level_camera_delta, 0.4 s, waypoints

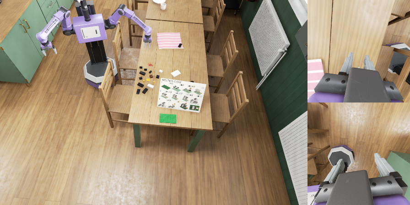R -996 1472 1534, 0 100 0, -96 0 -28, 94. L -12 1616 1839, -2 98 -21, -100 0 7, 35. Base. Camera 2431, 3 84 55, 100 -4 0

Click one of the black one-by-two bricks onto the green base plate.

R500500500 L525511614524497499500 B500500500
